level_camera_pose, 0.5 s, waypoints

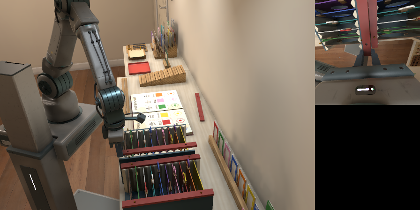R -167 662 791, -1 99 10, 10 10 -99, 21. Base. Camera 847, -3 52 85, 100 5 0
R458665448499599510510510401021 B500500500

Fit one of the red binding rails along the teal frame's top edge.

R458671453499599510510510401000
